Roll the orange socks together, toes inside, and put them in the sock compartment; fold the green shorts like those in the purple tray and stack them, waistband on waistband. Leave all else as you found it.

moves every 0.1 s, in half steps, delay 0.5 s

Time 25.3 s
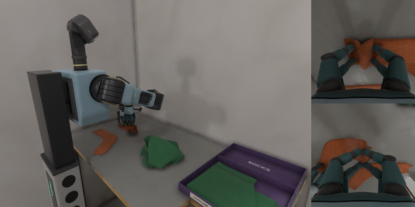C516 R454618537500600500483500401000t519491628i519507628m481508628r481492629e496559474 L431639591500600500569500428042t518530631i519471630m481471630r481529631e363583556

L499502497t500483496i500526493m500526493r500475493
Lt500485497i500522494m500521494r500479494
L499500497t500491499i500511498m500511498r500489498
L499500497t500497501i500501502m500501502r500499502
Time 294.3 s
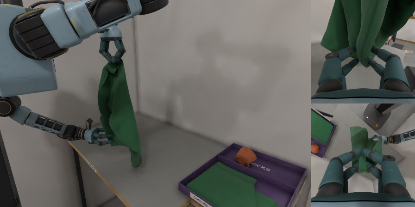C516 R455506443500600500402500520000t519490628i519505628m481509629r481490630e495462379 L440604461599509489489500401021t518519630i519482630m481483630r481517630e329552445

Lt500491496i500514493m500517492r500484492
Lt500490496i500515493m500518491r500483492
hold
Li500516492r500482491
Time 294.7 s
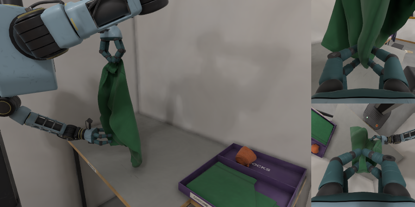C516 R455506443500600500402500520000t519490628i519505628m481509629r481490630e495462379 L439604461599509489489500401008t518514629i519489629m481489629r481511629e329552445

Lt500489496m500519491
hold
Lm500519490
Lt500488495i500517491r500481490
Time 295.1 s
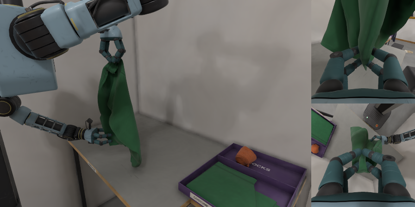C516 R455506443500600500402500520000t519490628i519505628m481509629r481490630e495462379 L439604461599509489489500401000t518510628i519494627m481492628r481508628e329552445

Lm500520489
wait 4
Le504502489
Le512502470
Le518502455
R501498498503500499500 L496498499499500502500e519500454
R506500502503498499500 L495498507501500509500e507498473
R510502506501494498500 L494498515502500516500e490496494
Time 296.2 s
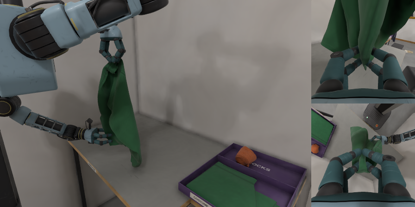C516 R455506443500600500402500520000t519490628i519505628m481509629r481490630e495462379 L439604461599509489489500401000t518510629i519494628m481492629r481508628e329552445

R513504510501492496500 L494496521504500521500
R513504512500492496500 L494494526504500523500
R514504512500492496500 L493492527504500523500
R515504510500490496500 L495490528504500523500
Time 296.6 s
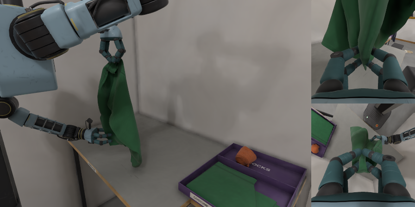C516 R456506443500600500402500520000t519490628i519505628m481509629r481490630e495462379 L439604461599509489489499401000t518510629i519494628m481492629r481508628e331552439

R517504511501490496500 L495488528503500525500
R518506509501490496500 L495486528503500525500
R519504512501490496500 L494486530503500525500
R519504512500490496500 L496484533503500525500
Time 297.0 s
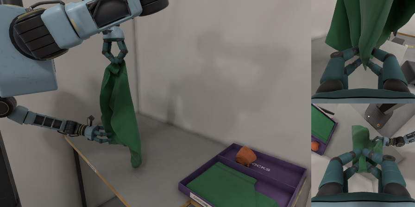C516 R458507445502600500401502516000t519490628i519505628m481508629r481490630e496462380 L438604465597521489488500401000t518510629i519494628m481492629r481508628e328552440

R521502513500490494500 L495482535503500525500
R521502513500490494500 L496480537502500527500
R523502513502490494500 L495478539504500527500
R523502513501488496500 L496478543505498530500
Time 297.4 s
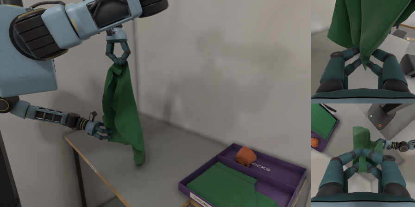C516 R461508447504600500401504510000t519490628i519505628m481508629r481490630e496463381 L438602470593535489488500401000t518510629i519494628m481492629r481508628e322550451

R525500514502488494500 L497478546507500531500
R526500515502486494500 L495478550507502531500
R527498517500486494500 L496474554512506529500
R531498519501484492500 L494470558515508527500
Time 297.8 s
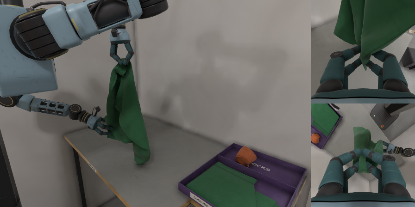C516 R465509450506600500400506504000t519490628i519505628m481508629r481490630e496464382 L437600476587548489488499401000t518510629i519494628m481492629r481508628e319546465

R531498519501484492500 L494462562518512525500
R533498520503484493500 L496456565518514525500
R533498520503484493500 L496450569520514525500
R537496521503482493500 L497446572519514527500
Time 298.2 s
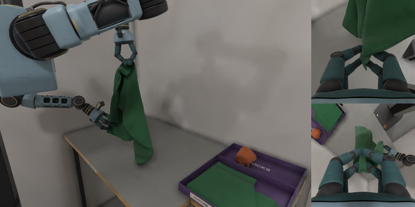C516 R469509452509600501400509497000t519490628i519505628m481508629r481490630e496465383 L436597483578562490487501401000t518510629i519494628m481492629r481508628e321547466

R537496521503482493500 L496440574519514527500
R539498522504482491500t500513494 L498436575519516527500
R537498521504482491500 L498434575519516527500
R537498521502482490500 L501432574522516526500
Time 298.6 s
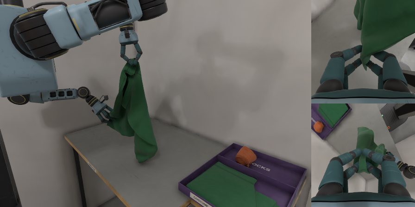C516 R475509456512599502401512488000t519490628i519505628m481508629r481490630e495465384 L435591494567574492480508402000t518510629i519494628m481492629r481508628e325545474

R537496521503482493500 L500432569522514526500
R537496521504482491500 L502434565521514523500
R536496519504484491500 L503434564520514519500
R536496519504484489500 L503434562522514515500
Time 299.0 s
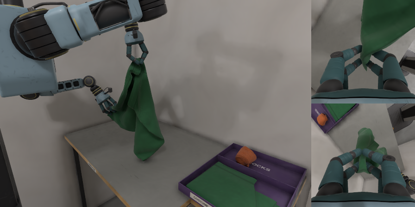C516 R481509461516599504404516479000t519490628i519505628m481508629r481490630e495466385 L435582507554584496470515406000t519510629i519494628m481492629r481508628e330542485

R534496518506484490500 L502430559523514511500
R533496520506484490500 L502430559522512511500
R532496517506484491500 L503430557522512511500e532456539
R532496517506486491500 L504430555522512511500
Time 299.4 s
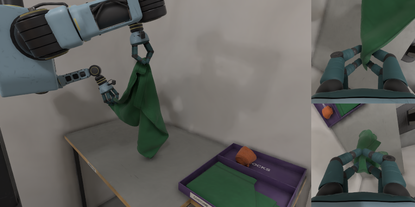C516 R488509465520598507407521469000t519490628i519505628m481508629r481490630e495466387 L434571519542591502460520411000t519510629i519494628m481492629r481508628e338537495

R532496517506486491500 L505428552522512511500
R530494516506486490500 L504428549520512510500
R529494514506486490500 L506430545520512510500
R527494513506486490500 L505430541520512510500
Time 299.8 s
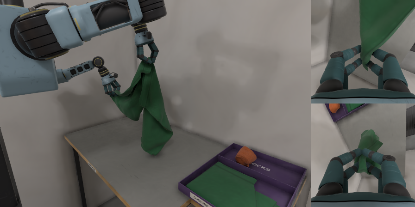C516 R494509469524596512412527461000t519491628i519505628m481508629r481490630e495466387 L435560529535593510451527417000t519510629i519494628m481492629r481508628e344531501

R527494513506486491500 L507430537520510510500
R525494512506488491500 L508432533518510509500
R523494511506488491500 L509434532516508504500
R522496511506490491500 L508434529514506497500
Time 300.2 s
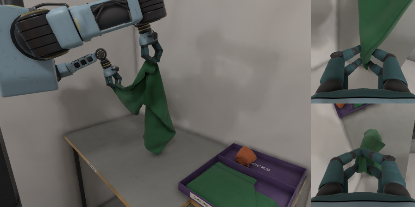C516 R499509472528595516417532455000t519491628i519505628m481508629r481490630e495467388 L436549539531593518444533424000t519510629i519493628m481492629r481508628e349524507

R522496509506490491500 L507434526512504492500
R520496508507490492500 L506436524510502491500
R519494507507490492500 L506438522510502491500
R519496507507490492500 L507438520508502490500
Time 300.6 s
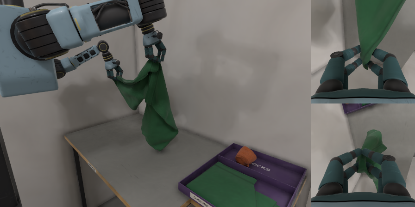C516 R504508475531593521422537450000t519491628i519505628m481508629r481490630e495467388 L437538546527593526437537432000t519510629i519493628m481492629r481508628e354519510

R519496507507490492500 L507438520508504490500
R519496507506492491500 L507440520508504490500
R517496507506492491500 L506440517509502493500
R515496506505492493500i500480489 L507442516509502493500
